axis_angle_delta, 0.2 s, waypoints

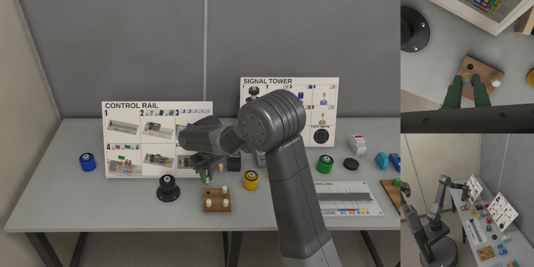R 586 31 93, 0 0 -100, 9 -100 0, 17. Base. Camera -66 384 918, 69 -34 -64, -45 -90 0

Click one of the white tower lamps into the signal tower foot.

position: 4.0 6.8 4.8; rotation: -0.13 0.13 -0.98 0.5; gripper: 1.1
base: 0.0 0.0 0.0
